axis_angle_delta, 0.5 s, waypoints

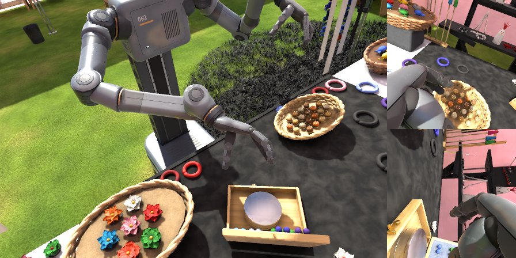R 767 -99 134, 68 -33 -66, 56 80 19, 96, tips 17 -13 122, 29 105 124, 6 107 125, -18 107 121. L 528 301 276, 32 -69 -66, -81 -55 19, 96, tips 17 13 122, 29 -106 124, 6 -107 125, -18 -107 121. Camera 1076 -382 662, -66 31 -68, 53 84 -14

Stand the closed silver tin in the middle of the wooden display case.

done
